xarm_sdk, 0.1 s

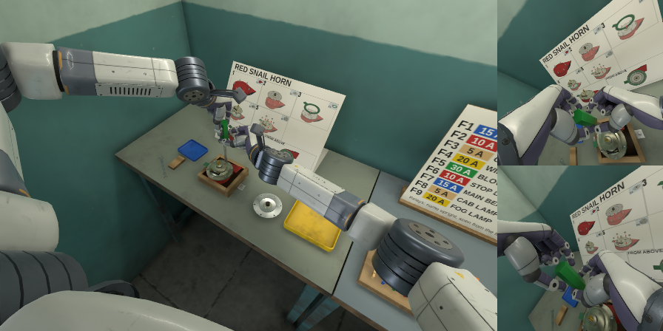R 597 324 165, -4 95 -31, 100 4 0, 12, tips 15 28 124, 15 64 125, 7 45 62, -10 43 55, -22 42 51. L 596 326 207, 0 1 -100, -100 -10 0, 24, tips 15 -20 124, 15 -74 125, 7 -43 74, -10 -40 66, -21 -39 60. Base. Head 24 48. Camera 121 33 645, 61 27 -74, 41 -91 0
right.set_servo_cartesian([596.9, 323.8, 165.5, -179.5, -71.9, 91.8])
right.set_gripper_position(105)
right.move_thumb(15.0, 27.7, 124.3)
right.move_index(15.1, 63.5, 125.2)
right.move_middle(6.8, 45.5, 62.5)
right.move_ring(-10.1, 43.2, 55.5)
right.move_little(-22.0, 41.9, 50.5)
left.set_servo_cartesian([596.4, 326.3, 206.6, 179.9, 0.4, -84.4])
left.set_gripper_position(210)
left.move_thumb(15.2, -19.7, 124.4)
left.move_index(15.1, -73.5, 125.3)
left.move_middle(6.5, -43.4, 74.0)
left.move_ring(-9.9, -39.9, 66.1)
left.move_little(-21.0, -38.9, 59.5)
base.move(0.0, 0.0, 0.0)
head.move(24.1, 48.0)

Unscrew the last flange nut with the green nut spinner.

right.set_servo_cartesian([597.3, 323.5, 165.3, -179.4, -71.9, 91.6])
right.set_gripper_position(0)
right.move_thumb(16.1, 39.4, 121.5)
right.move_index(16.9, 50.7, 121.3)
right.move_middle(6.8, 45.5, 62.4)
right.move_ring(-10.2, 43.5, 55.4)
right.move_little(-21.6, 41.9, 50.5)
left.set_servo_cartesian([597.2, 326.7, 206.6, 179.5, 0.2, -103.9])
left.move_thumb(14.4, -19.7, 124.4)
left.move_index(15.0, -73.4, 125.3)
left.move_middle(6.5, -43.5, 74.2)
left.move_ring(-9.9, -39.9, 66.0)
left.move_little(-20.7, -38.9, 59.7)
head.move(23.9, 48.0)
